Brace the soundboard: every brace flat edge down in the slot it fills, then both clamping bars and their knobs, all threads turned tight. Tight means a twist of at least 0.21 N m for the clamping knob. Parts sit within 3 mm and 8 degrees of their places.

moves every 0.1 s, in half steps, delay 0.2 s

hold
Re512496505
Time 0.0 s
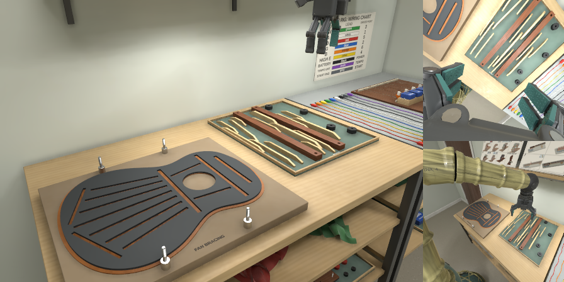C527 R578547481500600500555500583112e602449370

Re528488511
Re526488510
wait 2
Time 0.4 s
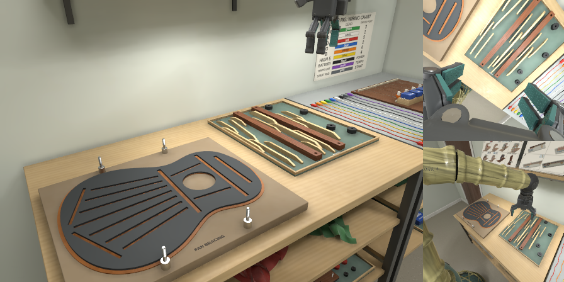C527 R578547481500600500555500583112e606447371

hold
B506500495
B518500483
R496502502 B532499470
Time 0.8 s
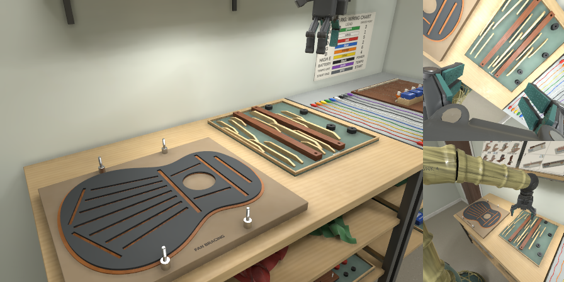C527 R579546482500600500556500583112e606447372

R497504503 B544498459
R502502504 B551498453
B553498453
B549498456
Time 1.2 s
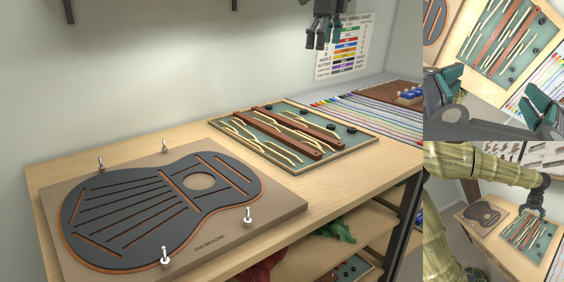C527 R585547499500600500565500576112e599447387

B540499464
B526499477
R500496496 B511500490
R499496493
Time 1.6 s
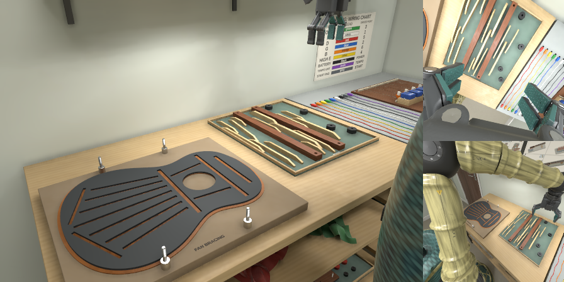C527 R591547514500600499572500569112e595447399

hold
hold
hold
hold
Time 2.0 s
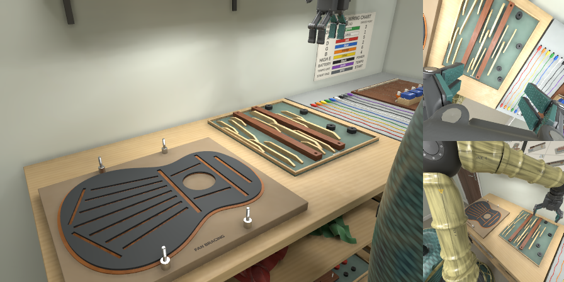C527 R592547515500600500573500568112e594447401

hold
hold
R499506502500500500460
R497542510500504500460
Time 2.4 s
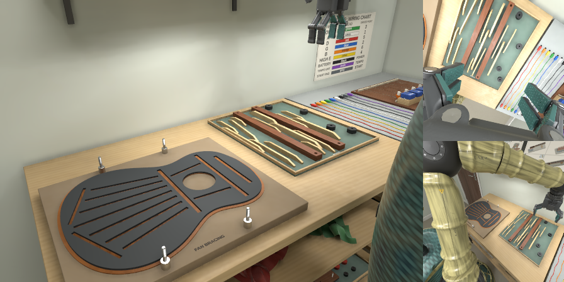C527 R592547515500600500573500569112e594447401

R497580519500510500460
R495600527500512500460e473524558
R493598530500512500460e472528562
R492592532502512501460e473530567
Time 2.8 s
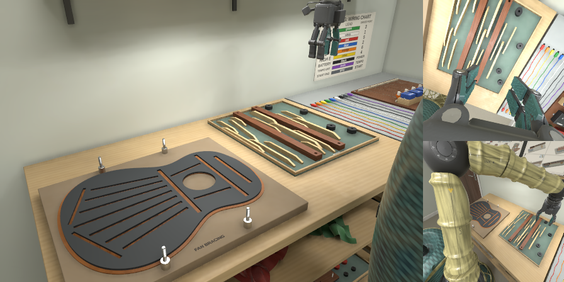C527 R591561518500600499577500564056e590450410

R492588541502510501482e476534571
R491582556502510501500
R486570569502512501500
R485552580502510501500
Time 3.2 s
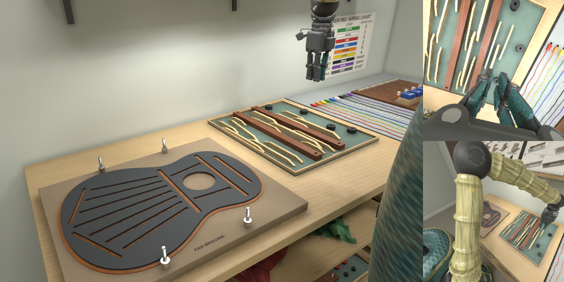C527 R589581528500600499582500558014e585458426

R483544584503508499500
R487556568e483550570
R492570545e488546561
R496564525502500501500e493534546
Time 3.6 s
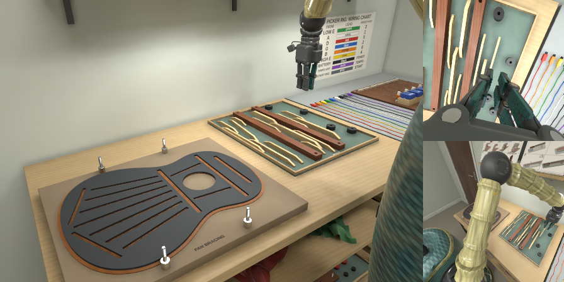C527 R586594544500600499585500552014e582469444

R497548510
R497528501
R498514499
R500504500
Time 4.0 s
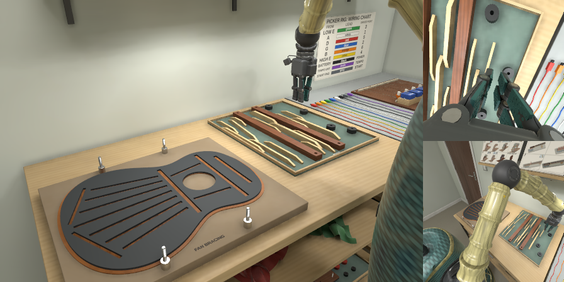C527 R585605548500600500585500552014e581475451

hold
hold
hold
hold
hold
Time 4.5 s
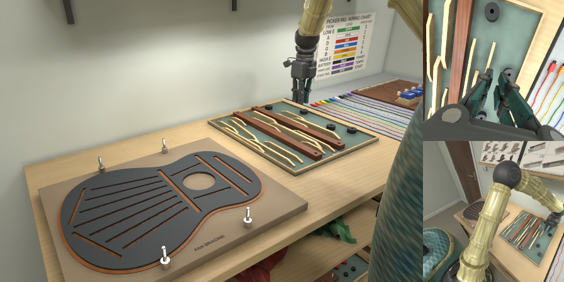C527 R585606548500600500585500552014e581475452

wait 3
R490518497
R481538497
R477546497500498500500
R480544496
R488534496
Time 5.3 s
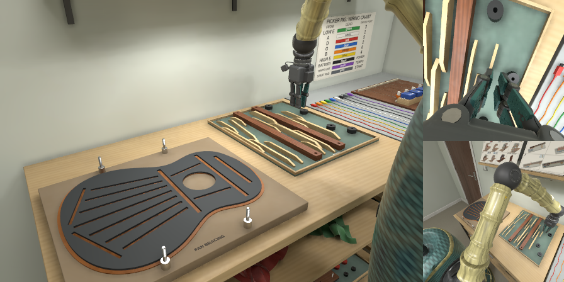C527 R582612547500600500585500553014e579478454

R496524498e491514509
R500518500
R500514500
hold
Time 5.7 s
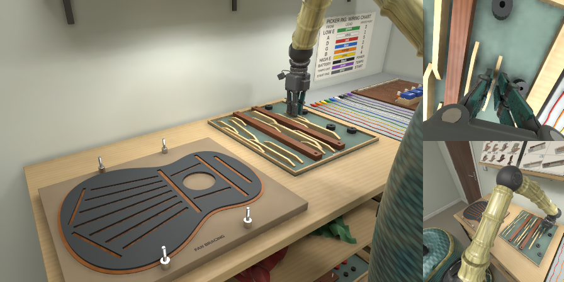C527 R581618547500600500585500553014e577480456

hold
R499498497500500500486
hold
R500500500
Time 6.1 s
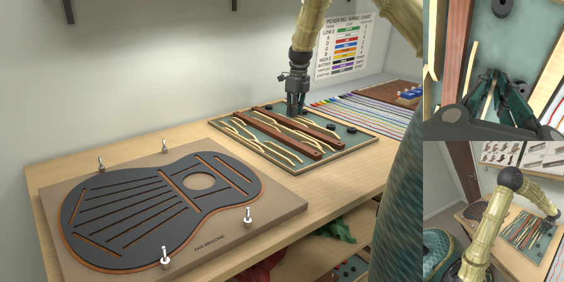C527 R581620547500600500585500553013e577481457

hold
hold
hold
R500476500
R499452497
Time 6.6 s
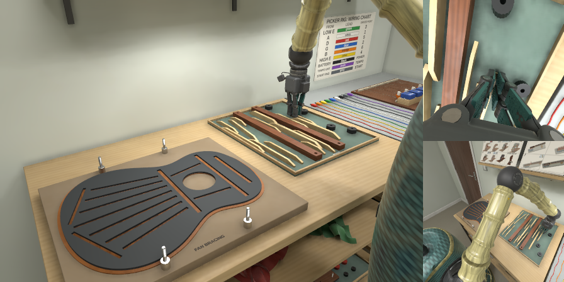C527 R581620547500600500585500553006e577481457

R493434492
R483430484
R464432470500504500500e477474440
R445442450498506499500
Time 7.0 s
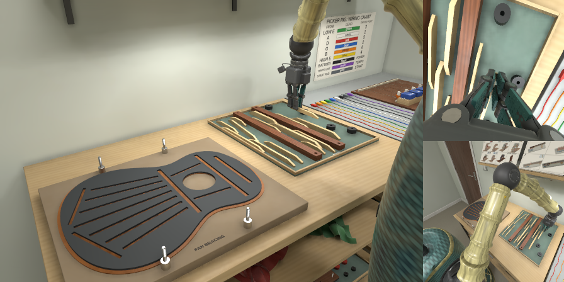C527 R579607545500600500585500553006e578475450

R427458436498506499500
R421474431500506500500
R422490429500506500500e473488436
R420498428497506501500e489484449
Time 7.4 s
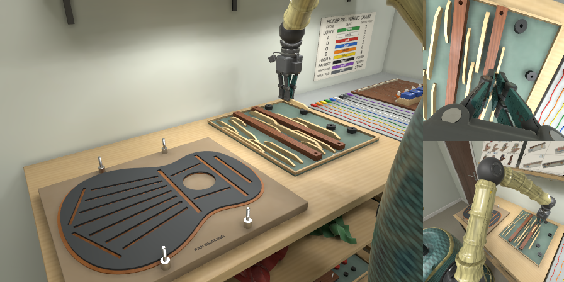C527 R565597533500600501587499549006e570471433

R420500428497506501500e508476464
R421500431499506502500e523470474
R420498428499506502500e526474477
R420498428499506502500e517480477
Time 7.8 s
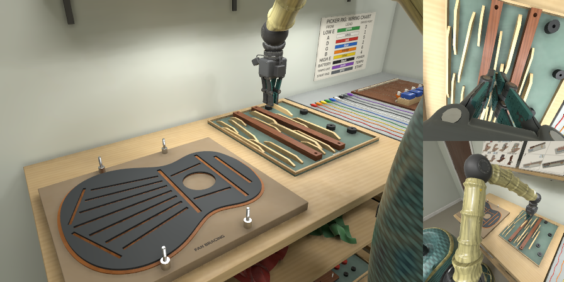C527 R547597517500600500589500545006e570466423

R420500428500506500500e516482483
R419500430500506500500e510486485
R419500430497506501500e508490489
R419498427497506501500e510492494
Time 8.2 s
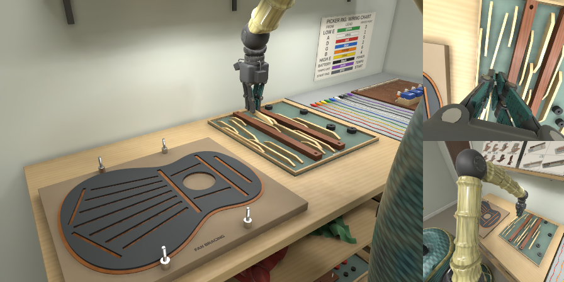C527 R529597501501600501591499541006e572463418

R420498428499506502500e506494494
R422500429499506502500e504498500
R420500428499506502500e500502500
R419500430499506502500e496504503
